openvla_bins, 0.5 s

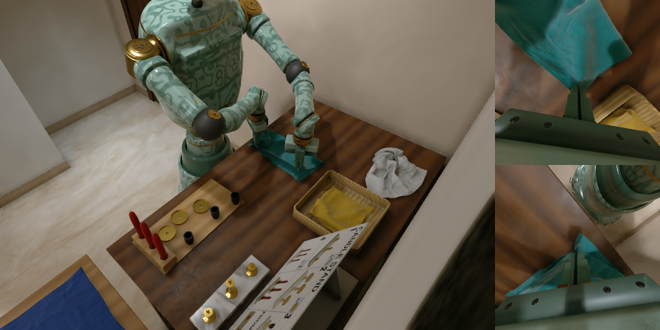R 37 -99 1279, 2 70 72, -32 -67 67, 2. L 190 -2 1145, 2 69 73, 97 16 -18, 2. Base. Camera 897, -2 -69 -72

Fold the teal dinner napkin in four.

124 141 139 129 127 128 78 128 128 128 128 128 128 6 128 128 128
